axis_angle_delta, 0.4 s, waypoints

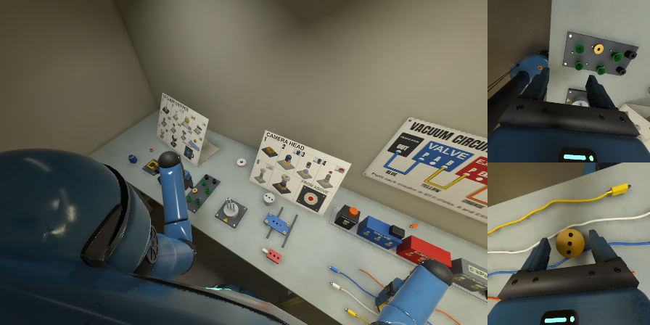R 352 -435 36, -46 7 -88, 17 99 -1, 75. L 378 466 152, 0 0 -100, 100 -9 0, 71. Base. Camera 99 34 901, 57 28 -77, 44 -90 0

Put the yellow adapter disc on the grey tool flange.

right position: 0.0 0.0 -1.5; rotation: 0.45 0.84 -0.31 1.3
left position: 0.1 -0.1 0.0; rotation: 0.94 0.08 -0.33 0.1
base: 0.0 0.0 0.0
